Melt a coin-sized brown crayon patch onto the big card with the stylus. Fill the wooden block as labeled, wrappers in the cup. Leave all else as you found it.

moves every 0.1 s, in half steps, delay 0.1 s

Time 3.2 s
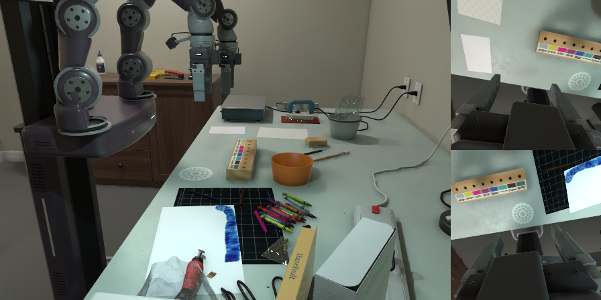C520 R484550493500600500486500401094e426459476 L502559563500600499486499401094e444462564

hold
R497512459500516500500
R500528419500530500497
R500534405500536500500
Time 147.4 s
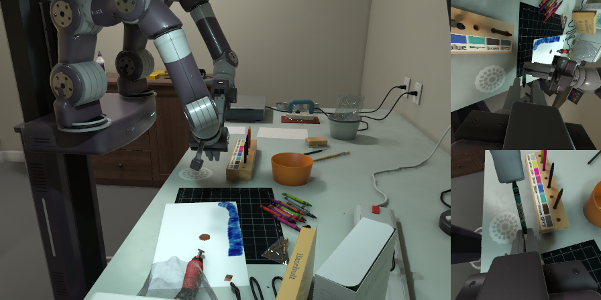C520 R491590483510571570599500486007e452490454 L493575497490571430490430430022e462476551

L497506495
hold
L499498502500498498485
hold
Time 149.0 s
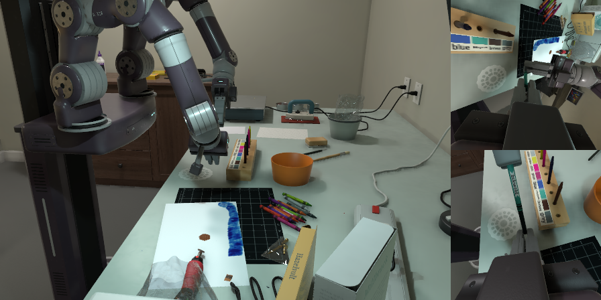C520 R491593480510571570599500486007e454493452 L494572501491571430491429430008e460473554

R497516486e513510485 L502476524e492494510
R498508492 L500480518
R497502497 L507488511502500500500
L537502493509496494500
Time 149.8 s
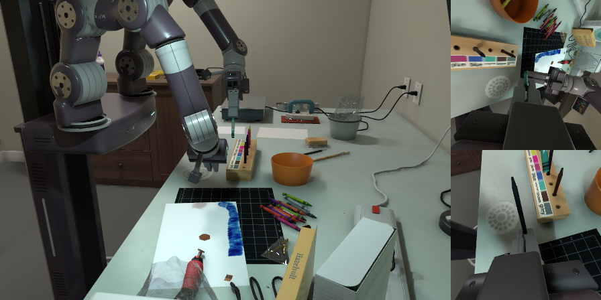C520 R491596477510571570599500486007e455494450 L510570501500579438490438422008e464475551

L590518472521486483500
L590516470521488485500
L592516470521488483500
L590516472519486483500
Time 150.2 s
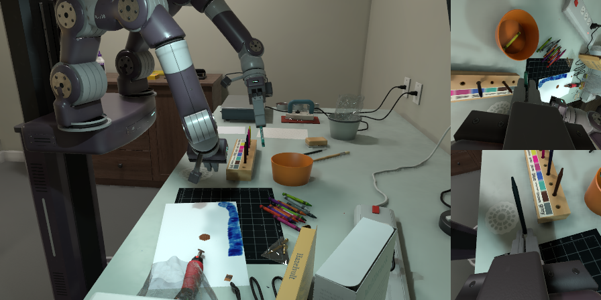C520 R490596477510571570599500486007e455494450 L527574495512586450491450414008e470479545

L584514474517486484500
L552508484512492489500
hold
L500496500
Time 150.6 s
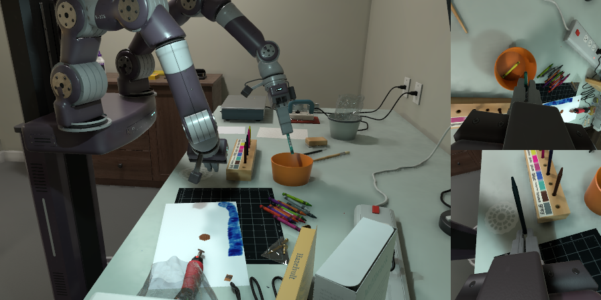C520 R491596477510571570599500486007e455494450 L544578490523589462493462408008e477487538

hold
L500504500
L500526500
L498548500
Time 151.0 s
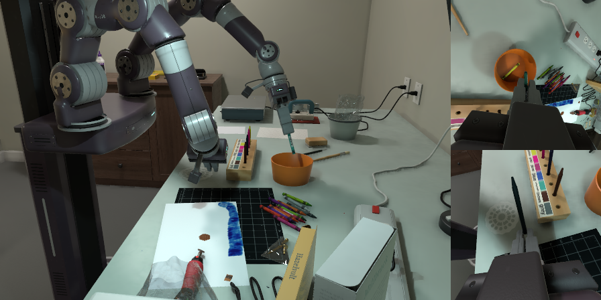C520 R490596477510571570599500486007e455494450 L544578490524589462493462408008e478488537

L498558500
R499498502 L499556502498500499516
L499534502
L499510502500500500500
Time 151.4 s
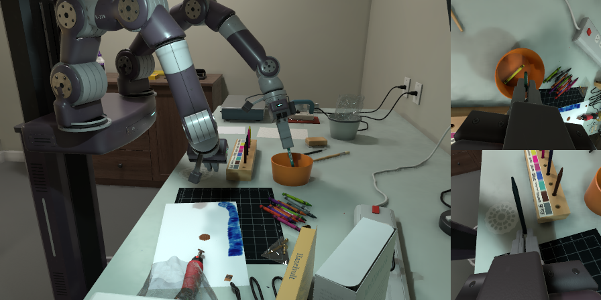C520 R491596477510571570599500486007e455494450 L544589490524589461493462408012e481493536

hold
L496492501
L485464506498500500500
L468436514495504503500
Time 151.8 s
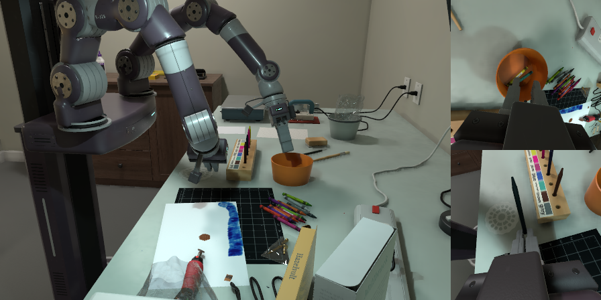C520 R490596477510571570599500486007e455494450 L544591490524589462493462408024e481494536

L437442519488508509500
L409462522481512515503
L398472522477512516500
L394474521478514518500
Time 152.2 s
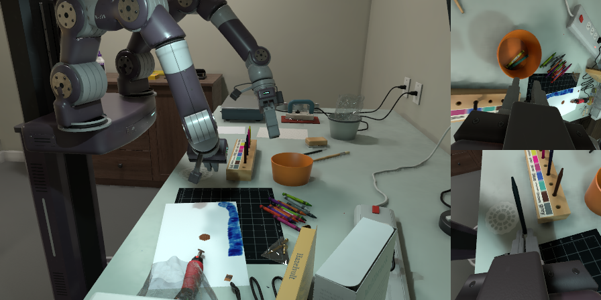C520 R490596477510571570599500486007e455494450 L529579494515586451491452413027e471481544

L392474522478514518500
L392474522476514518500
L395476523476516518500
L402480519479514517503
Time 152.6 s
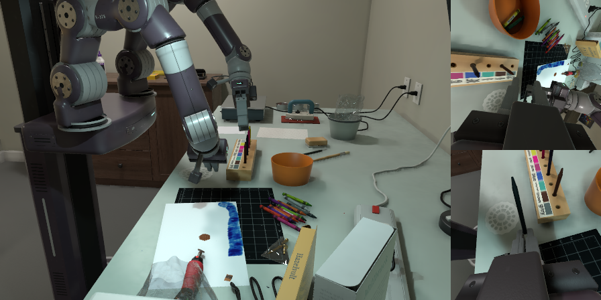C520 R491596477510571570599500486007e455494450 L509574498503579438490439422027e464476549

L428502501487510513500
L459522485492506508500
L482520486
L493506496
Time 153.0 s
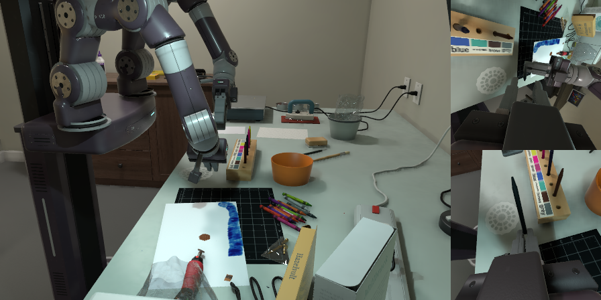C520 R491596477510571570599500486007e455494450 L494575498491571430491429430030e461477551

hold
hold
L497512486500500500496
L495528472500500500492
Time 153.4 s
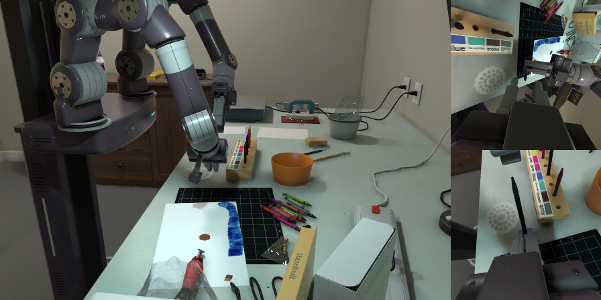C520 R490595478510571570599500486007e455494450 L493576497491571430490429430030e462477550

L494534466
L493530469
L495516481
hold
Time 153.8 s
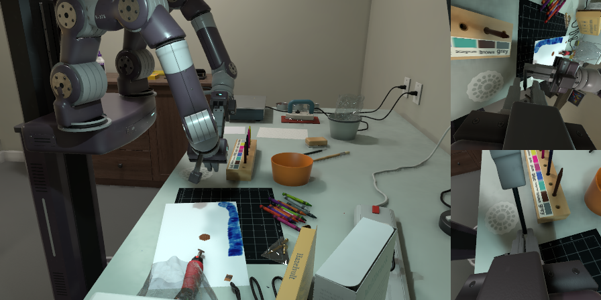C520 R491596477510571570599500486007e455494450 L492582491490571430490429430022e464481546

hold
L499500502500500500485
hold
hold
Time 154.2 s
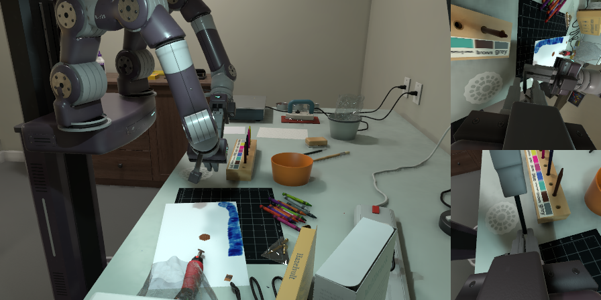C520 R490596478510571570599500486007e455494450 L492583490490571430491429430015e465482546

hold
R498498500500500500518
L498498500500500498497
hold
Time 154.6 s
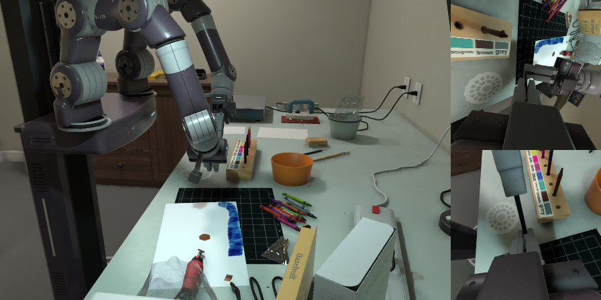C520 R490596477510571570599500486023e455494450 L492583490491571430491429430007e465482545

hold
R498498499500500500505 L501496504
R498494484 L503486514
R499490469499502502500 L506478525506500501500
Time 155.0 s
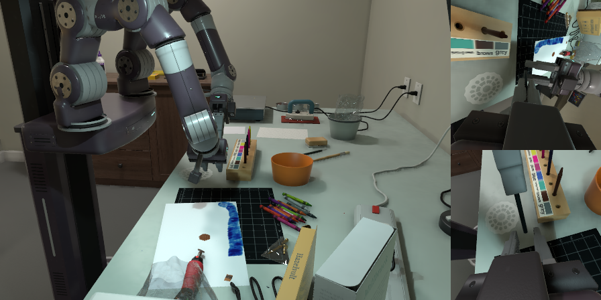C520 R490595477510571570599500486030e455494450 L492583490491571430490429430007e464482546

R503492470496510511500 L514484525516500500500
R511496479493520520504 L524492523526500498500
R519500485491524523500 L529498520532500496500
R520500491492526525500 L529500520535500494500
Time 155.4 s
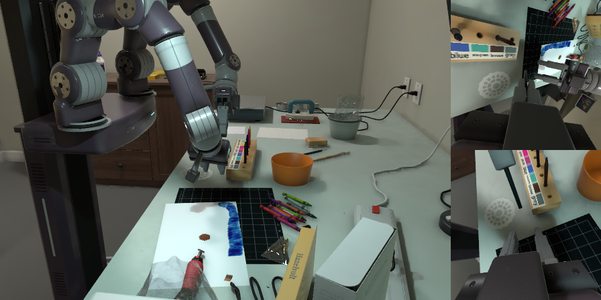C520 R493594470509575566596511474034e455492448 L498580496492582443489442419007e463477546

R519500493492528525500 L531502519535500494500
R520500491489528523503 L531500519536500496500
R520500491489528523500 L532500521536500496500
R521502493491528523500 L532500521535500494500
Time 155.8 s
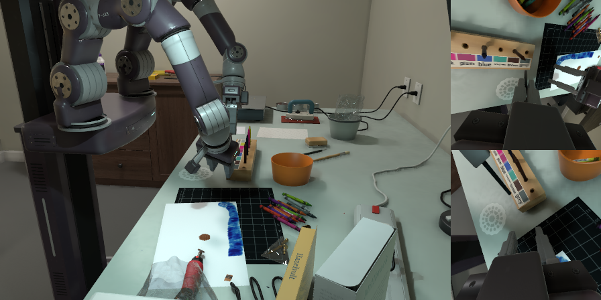C520 R497595469508580560586524456037e457491449 L504580499495593463487462408007e464475544

R521500493491528521500 L534498521535500494500
R520500491490530519504 L533496519536500496500
R519500491490530519500 L532496521536500496500
R519500491490530519500 L529496520534500494500
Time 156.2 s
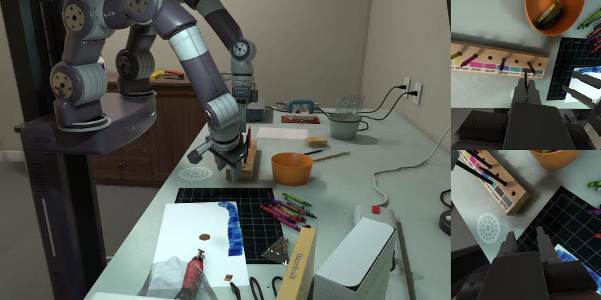C520 R502595467507585552570533437041e459490451 L511580503497599487486487402007e466477539

R520498491490530519500 L520498514521500495500
R520500491490532519503
R519500493490532517500
R519498493489532515500
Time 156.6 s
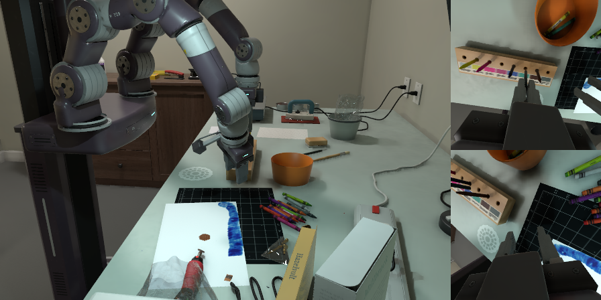C520 R506596464506589545548537420044e462490452 L515580505500600499486499401007e468479535

R520498491489532515500
R520500491489532515504
R521500493489532515500
R520500491489532513500
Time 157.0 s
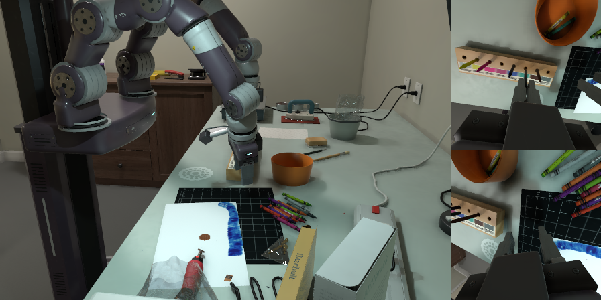C520 R512596462505594535519534408048e465490455 L515580505500600500486500401007e467479535

R520498491488532511500
R519498491488534511503
R519498491488534511500
R519500491488534511500
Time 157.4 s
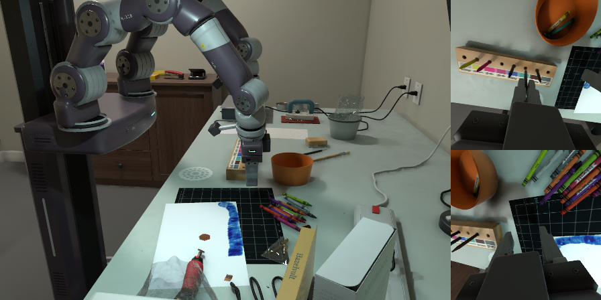C520 R516596460504597526492526404051e467490456 L515580505500600499486499401007e467479535

R521498493490534509500
R521498493490534509504
R520498491488536509500
R520500491487536507500
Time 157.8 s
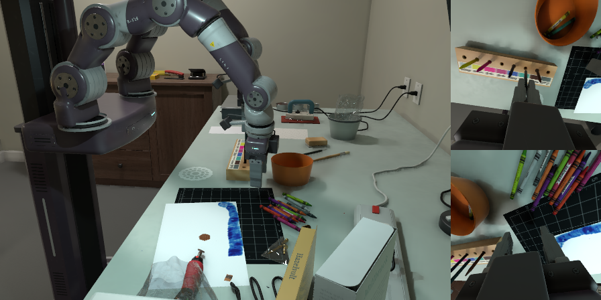C520 R521596458502599517466517408055e470492458 L515580505500600499486499401007e467479535

R520498491487534505500
R520498491489534505503
R519498491489536505500
R519500491488536503500
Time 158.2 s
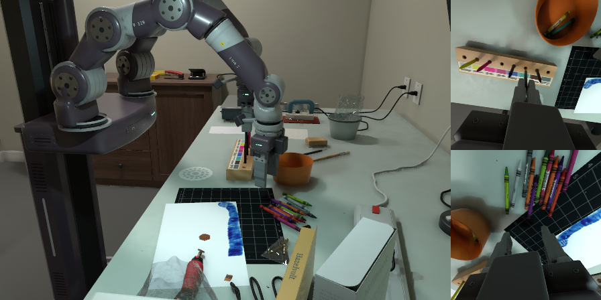C520 R526596456501600508442507419058e473494460 L515580505500600499486499401007e467479535

R520498491486534503500
R519498491488532503500
R511498495492520500500
R502498500498508499503
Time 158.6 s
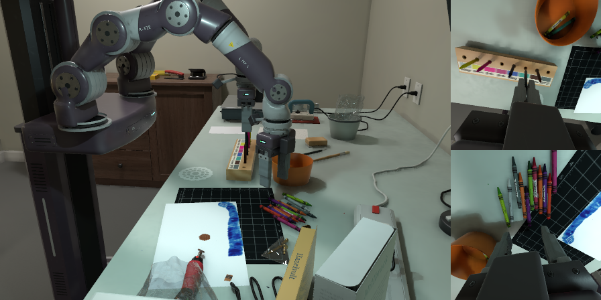C520 R530596454500600501426500433058e475496461 L515580505500600499486499401007e467479535

hold
hold
hold
hold
R499516506498502500466 L499510502
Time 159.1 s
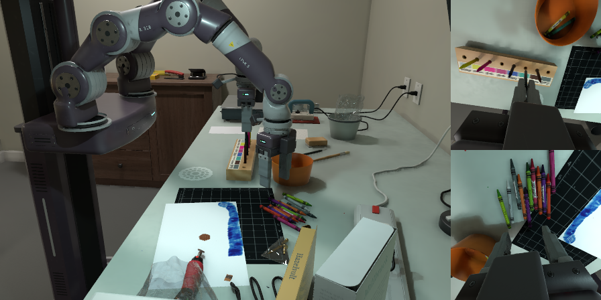C520 R530596454500600500425500434061e475497461 L515580505500600499486499401007e467479535

R501534512498504500460 L499520502
R501540514500506500460 L500522502
R500534510500506500480 L500518500
R499528506 L498512500
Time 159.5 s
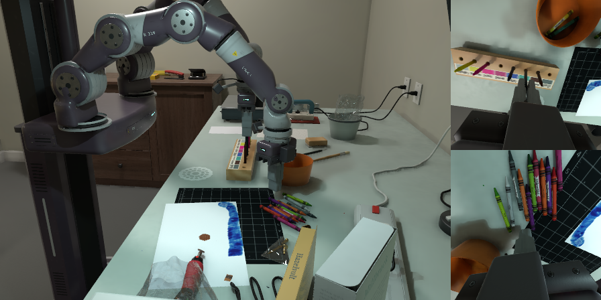C520 R530604456499600500423499437000e478502463 L515584505500600500486500401007e469481534

R499522504 L498508500
R499518502 L498508500
R498516500 L498508500
R498510500 L498504500
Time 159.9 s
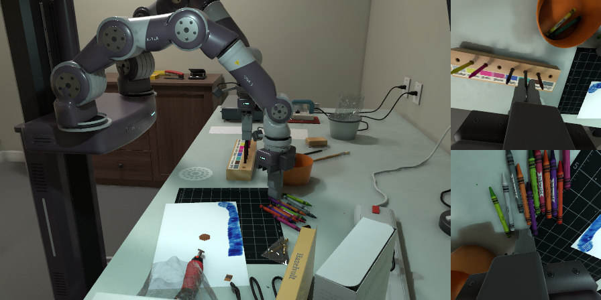C520 R530608456500600500422499437000e479504463 L515586505500600500486500401007e470482534

hold
hold
R498498500500500500514 L499506502
R498498500500500500512 L499514502
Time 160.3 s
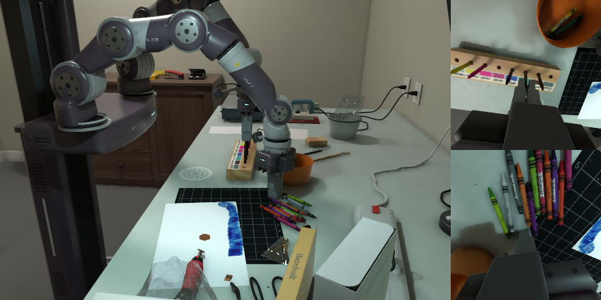C520 R530609456500600500422500437002e479505463 L515587505500600500486500401007e470482534

L498518500
R500496500 L498516500500500500509
R503496495 L498510500
R509498487 L500498500
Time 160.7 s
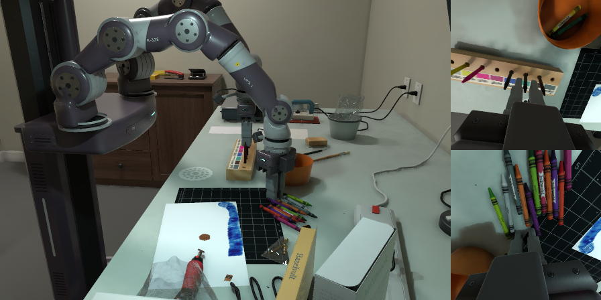C520 R531609456500600500422500437012e479505462 L515591505500600500486500401016e471484533

R513498485 L498480500
R511498485 L499462502
R511498485 L499454502
R511496485500500498500 L499458502
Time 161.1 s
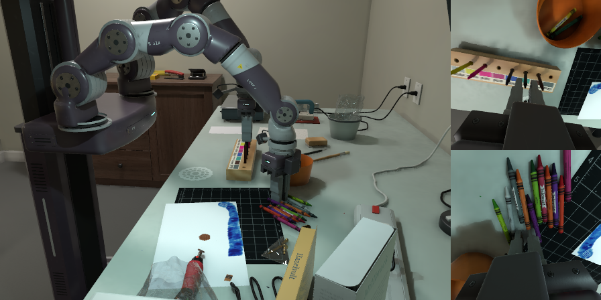C520 R533609453500600500422500437012e480507461 L515586505500600499486499401016e470482534

R512498483 L498474500
R513498485 L498490500
hold
R500498498
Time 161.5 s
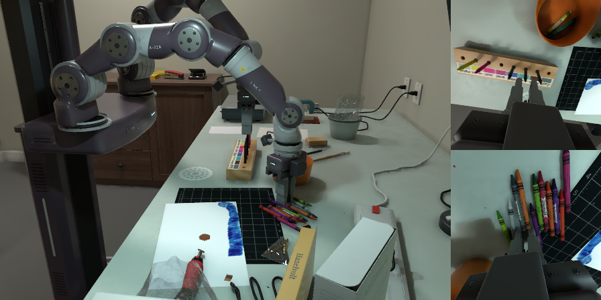C520 R536609449500600500422500437012e481510459 L515581505500600500486500401016e468480535

hold
R498498500500500500494
hold
hold
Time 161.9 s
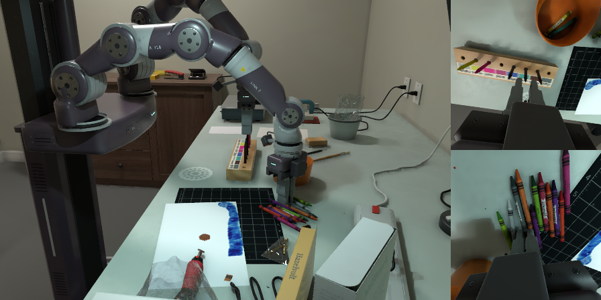C520 R536609449500600500422500437007e481510459 L515581505500600500486500401016e468480535

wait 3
R499474502
R495454503502496500500
R488454509506486499500
R479468513508476498500
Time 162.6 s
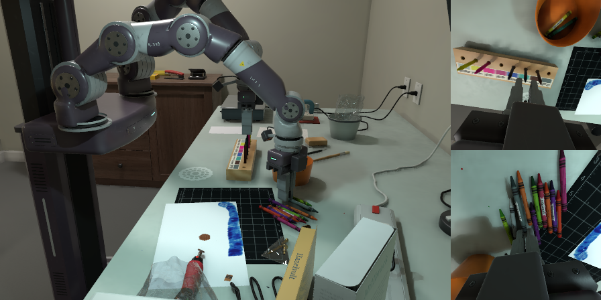C520 R535603450501600501424501435007e479504459 L515581505500600500486500401016e468480535

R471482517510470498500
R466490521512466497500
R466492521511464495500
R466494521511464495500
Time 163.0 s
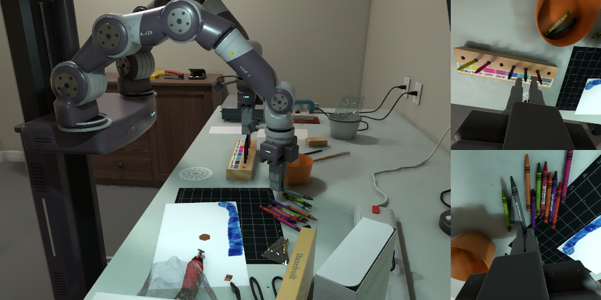C520 R529600453502600509441508419007e475498458 L515581505500600500486500401016e468480535

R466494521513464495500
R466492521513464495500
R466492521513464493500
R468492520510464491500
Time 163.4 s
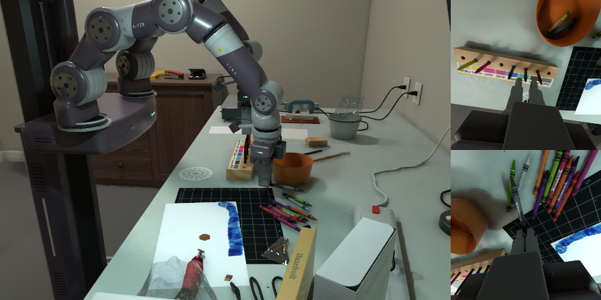C520 R523599457503599517463517409007e472495458 L515581505500600500486500401016e468480535

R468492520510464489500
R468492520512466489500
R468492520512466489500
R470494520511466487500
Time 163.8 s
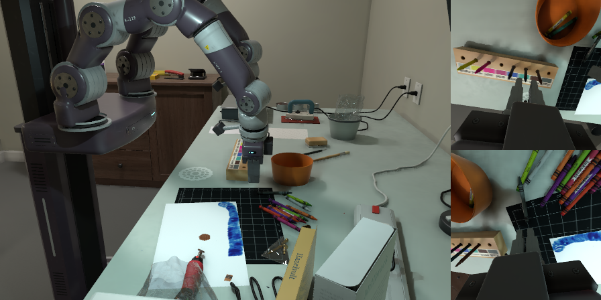C520 R516597462505596527493527404003e467490457 L515581505500600500486500401016e468480535

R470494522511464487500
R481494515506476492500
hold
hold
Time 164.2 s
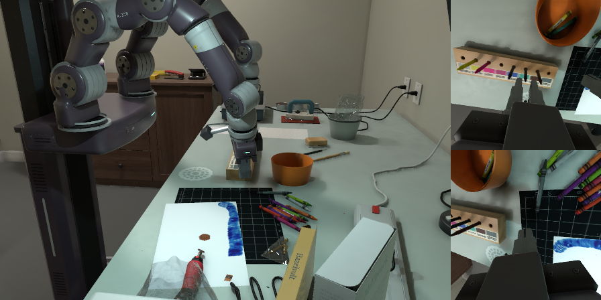C520 R511596465506594533514532406002e464489457 L515581505500600500486500401016e468480535

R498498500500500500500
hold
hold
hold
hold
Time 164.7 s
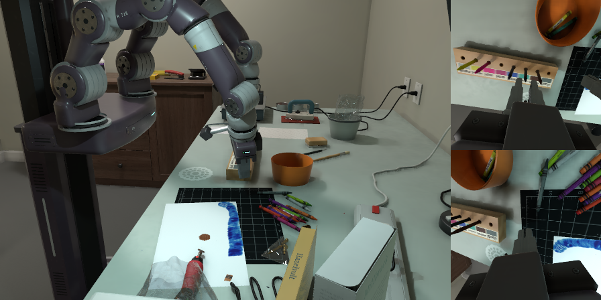C520 R511596465506594533514532406002e464489456 L515581505500600500486500401016e468480535

R500498502498502500515
R502498501491510504500
R504498499483518508528
R506498499478522509500
R506498499478522509515
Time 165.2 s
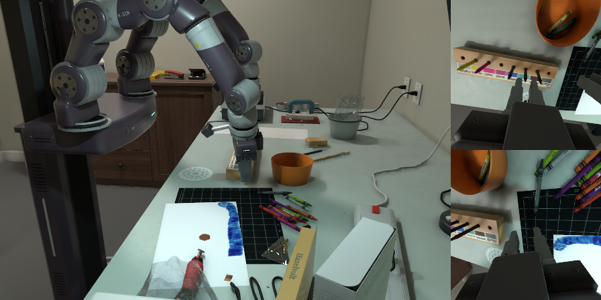C520 R512596465505597525504525403031e465488460 L515581505500600500486500401016e468480535

R506498501477522508500
R506496499477522506514
R506496499477522506500
R506496499479522505500
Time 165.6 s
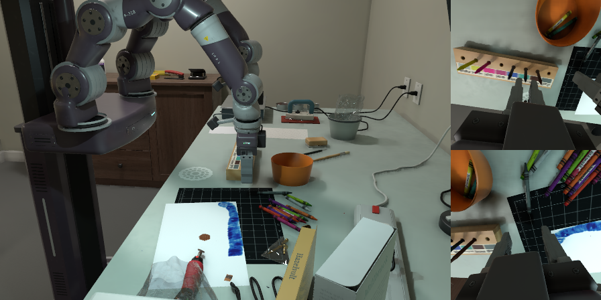C520 R513596464502599510489510401060e466487464 L515581505500600500486500401016e468480535

R504498499486514503500
hold
hold
hold
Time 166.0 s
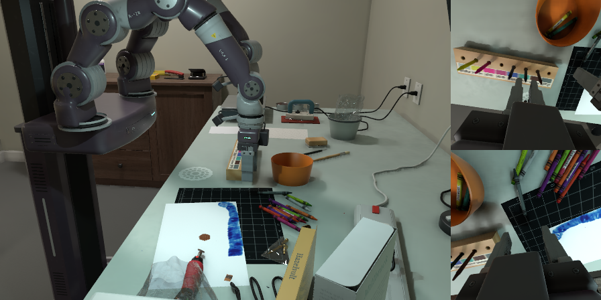C520 R514596464500600500479500402060e467488467 L515581505500600500486500401016e468480535

hold
R506516501499508496481
R516534498499516494464
R518540496499516494500
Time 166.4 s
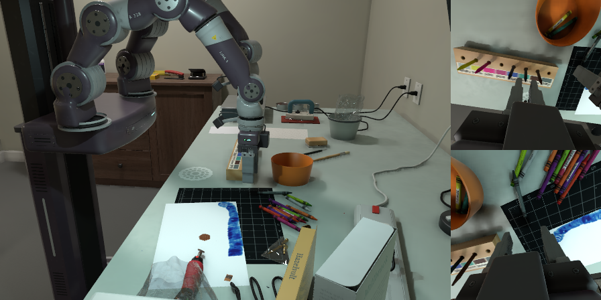C520 R516599464501600499475500403040e468488467 L515581505500600500486500401016e468480535

R518534496498514492500
R510528498499510494500
R502522500
R498518500
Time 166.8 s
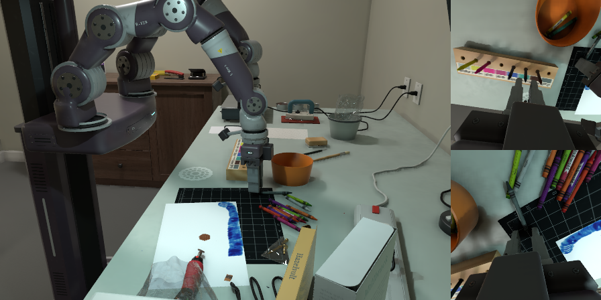C520 R519606463505600498466500406024e472494467 L515581505500600500486500401016e468480535

R498516500
R499508502
hold
hold
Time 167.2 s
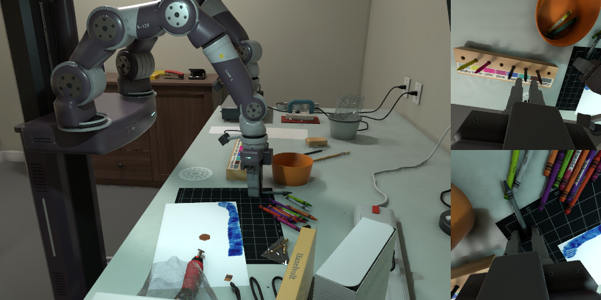C520 R519609463505600498466500406024e473497467 L515581505500600500486500401016e468480535

R498500500
R498500500500500500482
hold
R498498500
hold
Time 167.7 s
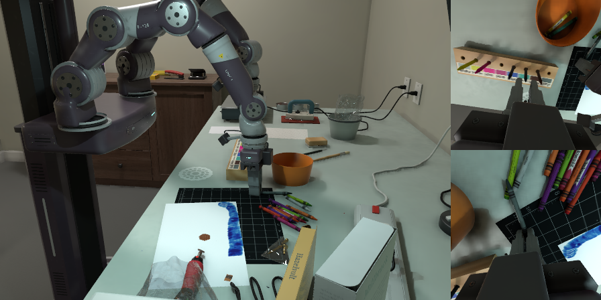C520 R519609463505600498466500406008e473497467 L515581505500600500486500401016e468480535

hold
hold
hold
R499474502 L498498500500500500516
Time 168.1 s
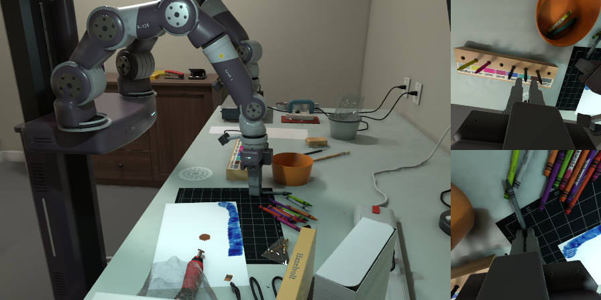C520 R519609463505600498466500406008e473497467 L515581505500600500486500401016e468480535

R497454503500496500500
R489458507504488499500
R481470509508480498500
R476480512512472499500
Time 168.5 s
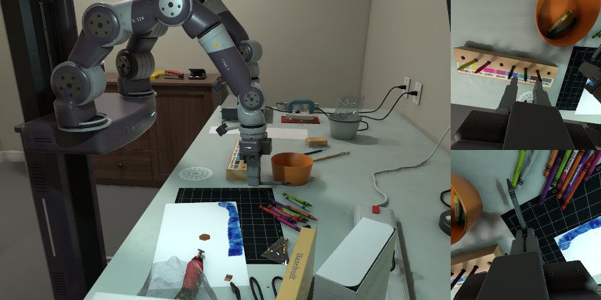C520 R517602464506600500472502404008e470492467 L515581505500600500486500401032e468480535

R471488515514466499500
R471492515514466497500
R471492515513466495500
R471490515513466493500
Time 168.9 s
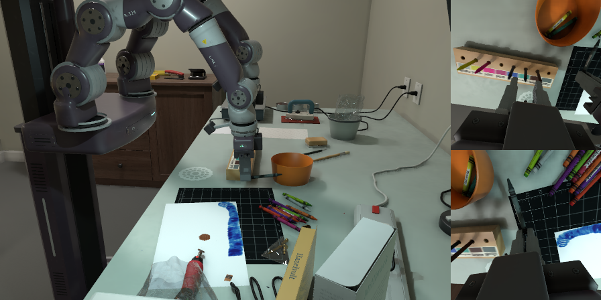C520 R512599467506599511496512401008e466488465 L515581505500600500486500401032e468480535

R471492517513466493500
R471492517515466492500
R473492515514466490500
R475492514512466489500
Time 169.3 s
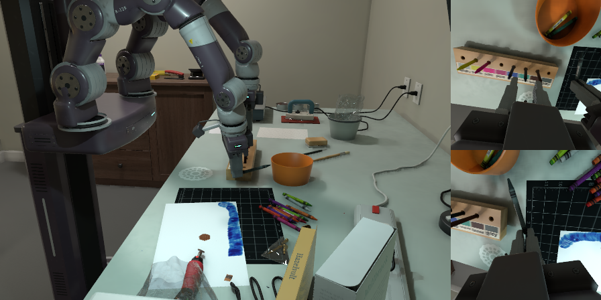C520 R505598471508597524525522406008e460485463 L515581505500600500486500401032e468480535

R475492514512466489500
R477492516514468488500
R479490515514468488500 L496496501498500500500
R480490513513468487500 L484488502484500502500
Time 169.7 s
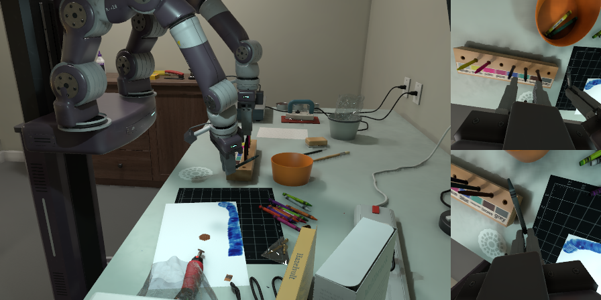C520 R500596474509593535550527417008e457485461 L515581505499600499486499401032e468480535

R481492515513468485500 L472478503470500503500
R481490517511468485500 L466472504466500504500
R483490514511468485500 L464470504465500506500
R486492512513468485500 L466470502463500507500
